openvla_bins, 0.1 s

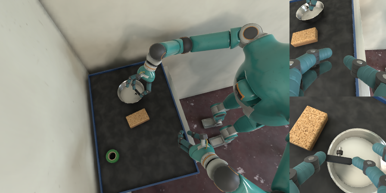R -35 -27 890, -39 72 58, -77 -60 23, 55, tips 0 -27 148, 12 60 146, -12 30 148. L 173 159 722, -29 -37 88, 95 -16 25, 17, tips 0 18 145, 12 -17 146, -12 -17 146. Camera 888, -8 -42 -90

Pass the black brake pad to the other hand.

133 131 125 127 122 116 82 128 128 128 128 128 128 128 128 128 121 121 131 127 129 136 36 128 128 128 128 128 128 128 128 128
